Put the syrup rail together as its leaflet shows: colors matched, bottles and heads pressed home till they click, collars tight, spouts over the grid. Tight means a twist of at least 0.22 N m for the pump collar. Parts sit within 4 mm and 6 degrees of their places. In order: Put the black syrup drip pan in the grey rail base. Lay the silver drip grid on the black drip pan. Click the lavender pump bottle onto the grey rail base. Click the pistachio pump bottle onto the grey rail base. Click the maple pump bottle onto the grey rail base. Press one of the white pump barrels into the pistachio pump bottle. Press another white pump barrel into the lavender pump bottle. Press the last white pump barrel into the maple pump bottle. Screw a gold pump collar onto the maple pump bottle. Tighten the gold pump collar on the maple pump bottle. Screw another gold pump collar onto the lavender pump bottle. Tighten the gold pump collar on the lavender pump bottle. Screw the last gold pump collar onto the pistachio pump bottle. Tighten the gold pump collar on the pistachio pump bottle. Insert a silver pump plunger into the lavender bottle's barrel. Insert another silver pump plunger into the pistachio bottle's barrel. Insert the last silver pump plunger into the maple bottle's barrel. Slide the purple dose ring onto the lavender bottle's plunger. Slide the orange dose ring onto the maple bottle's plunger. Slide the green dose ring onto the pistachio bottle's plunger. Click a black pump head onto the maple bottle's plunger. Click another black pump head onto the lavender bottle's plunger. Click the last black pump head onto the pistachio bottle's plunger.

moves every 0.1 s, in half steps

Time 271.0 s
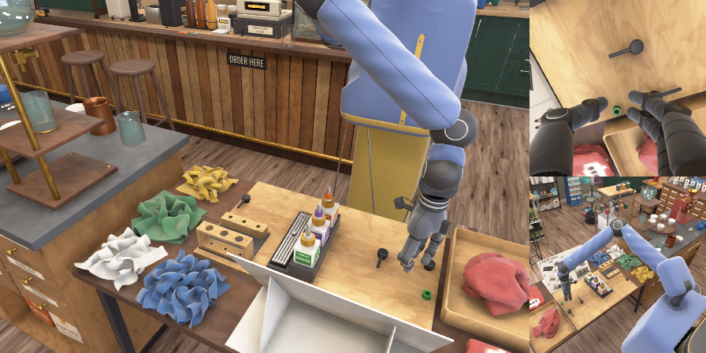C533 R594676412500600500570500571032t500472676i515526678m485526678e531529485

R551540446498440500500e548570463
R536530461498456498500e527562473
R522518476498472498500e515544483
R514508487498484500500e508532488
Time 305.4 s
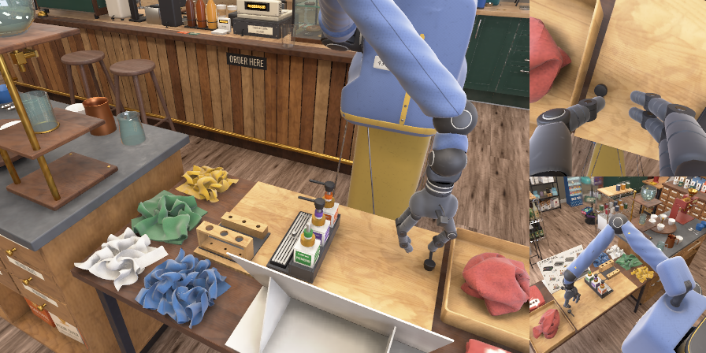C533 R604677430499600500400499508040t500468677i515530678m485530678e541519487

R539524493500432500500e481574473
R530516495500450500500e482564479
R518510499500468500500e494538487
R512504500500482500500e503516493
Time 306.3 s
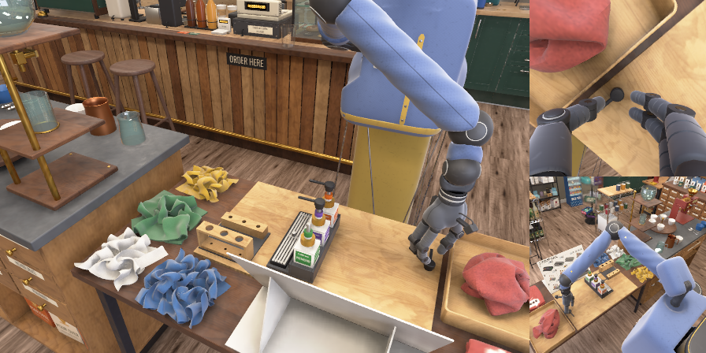C533 R611682429500600501406500466040t500468677i515530678m485530678e539531482

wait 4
R500498500
hold
R500498502
hold
hold
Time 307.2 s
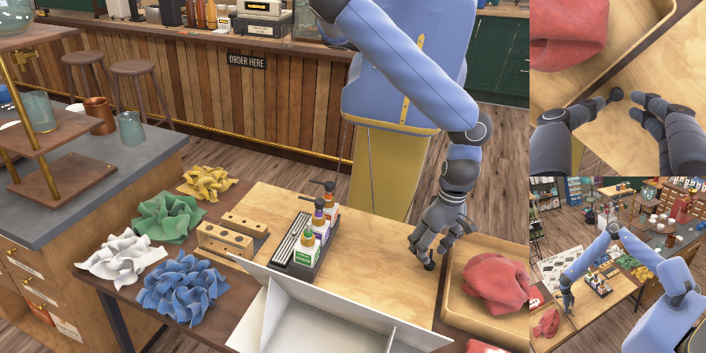C533 R611682429500600501406500466040t500468677i515530678m485530678e539531482

R502512500498498500500
R502526500
R502532502500498500500e490544488
R502528502e477554488
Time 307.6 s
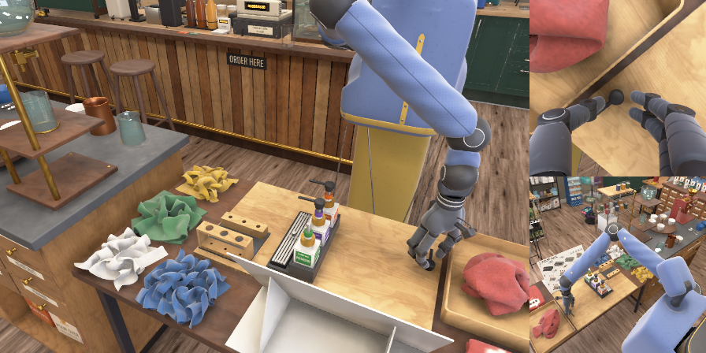C533 R611686429500600500406500465040t500468677i515530678m485530678e538535481

R502528502e484548489
R502524502t500504500i500496500m500497500e498534490
R502516502t500505500m500496500
R502506502t500505500i500496500m500496500
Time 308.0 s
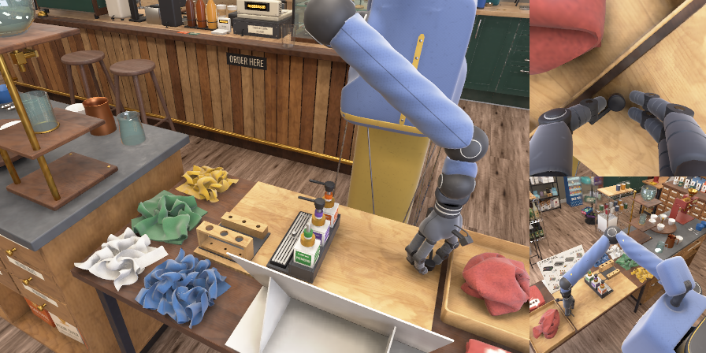C533 R611692429500600500407500464035t500471677i515528678m485528678e537542479

Rt500505500i500496500m500496500
Rt500505500i500496500m500496500
Rt500505500i500496500m500496500
Rt500505500i500496500m500496500
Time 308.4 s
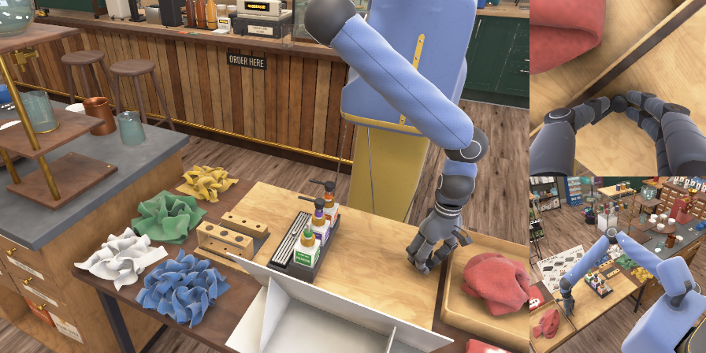C533 R611692429500600500407500464025t500476677i515523678m485524678e537542479

Rt500505500i500496500m500496500
Rt500499500i500501500m500496500
Rt500499500i500501500m500496501
Rm500496500
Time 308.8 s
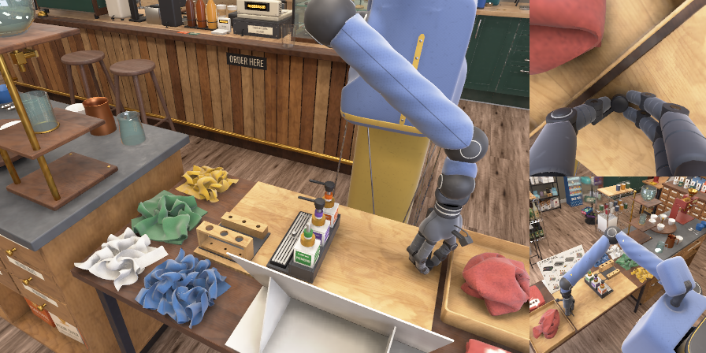C533 R611692429500600500407500464022t500477677i515523678m485520678e537542479

Rt500506498i500496499m500499499
Rt500510497i500493498m500496498
R502496502
R500476500498504500500t500509497i500492498m500494498
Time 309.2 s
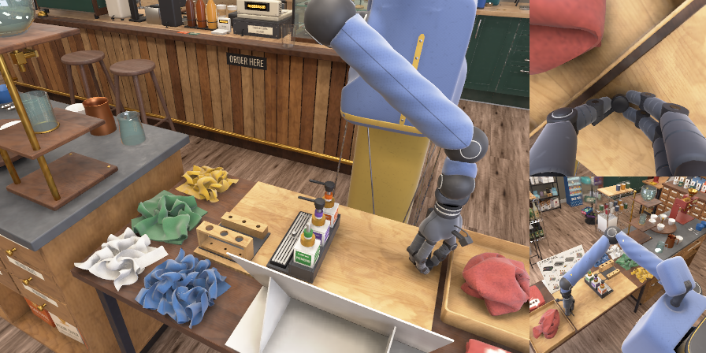C533 R611692429500600500407500464019t500479676i515523678m485519678e537542479

R494454501498510500500t500509497m500493498
R482448501500528500500
R468458502502550500500
R453466500500570500500t500510496i500491497m500493497
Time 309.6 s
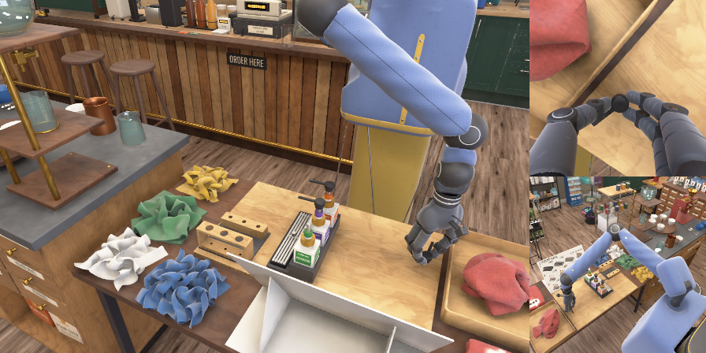C533 R607683429500600500401500484019t500479676i515522678m485519678e531538482

R445468500500584500500t500511496i500490497m500492497
R443468500500590500500t500513495i500489496m500491496
R441468501500594500500m500491497e439516519
R441470501500592500500e441514521
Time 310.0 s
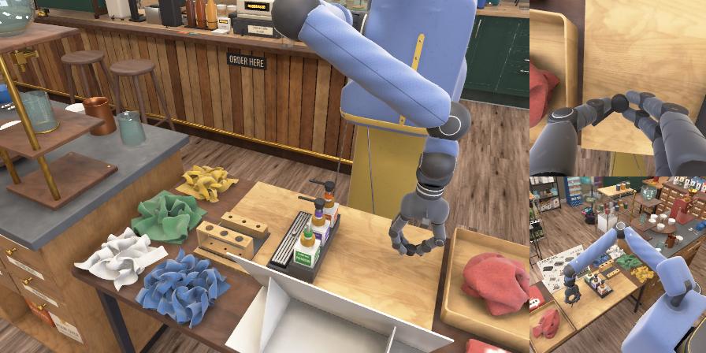C533 R595677428500600499411501546018t500480676i515522678m485518677e516541486

R443468498500592500500e441514523
R443470498500590500500e445516522
R441468501500592500500e445516524
R441468501500594500500e447516524
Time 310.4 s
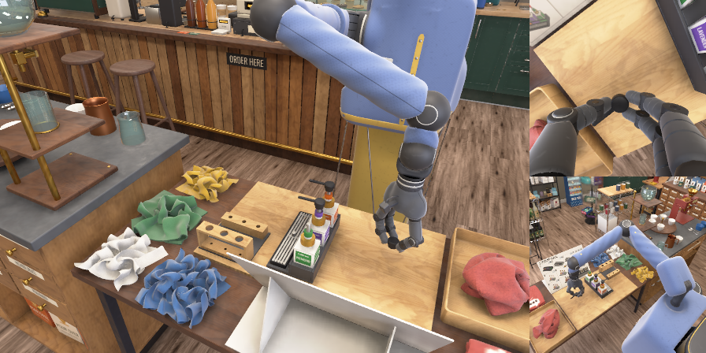C533 R582670428500600499459501591018t500480676i515522678m485518677e503543492

R441468499500594500500e453514523
R443468498502592500500e466486525
R441468499502592500500e469476528
R445466500500590500500e466488527
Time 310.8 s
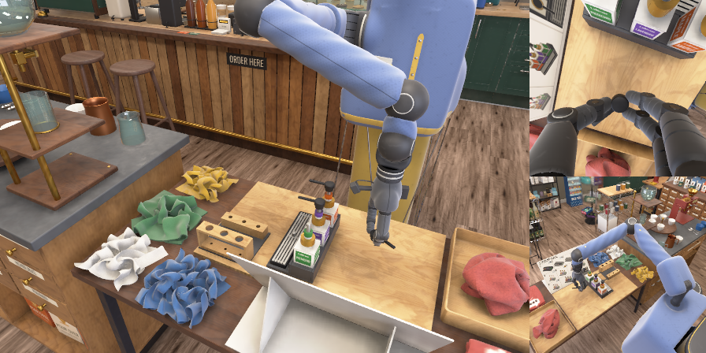C533 R569664428501600500525500597018t500480676i515522678m485518677e494541498

R441468501500592502500e469476530
R441468499500592500500e474476527
R443466498500592500500e469486528
R441468501500594500500e471480530
